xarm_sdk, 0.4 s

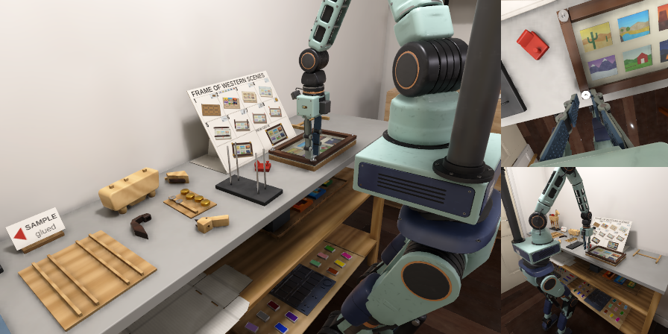R 368 -112 70, 0 0 -100, 0 -100 0, 28. Base. Camera -167 747 477, 63 -66 -41, -74 -66 -6
arm.set_servo_cartesian([368.4, -112.2, 70.1, -179.9, 0.0, 0.2])
arm.set_gripper_position(173)
base.move(0.0, 0.0, 0.0)

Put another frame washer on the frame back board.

arm.set_servo_cartesian([403.8, -29.3, 94.0, -179.9, -0.1, 2.6])
base.move(0.0, 0.2, 0.0)
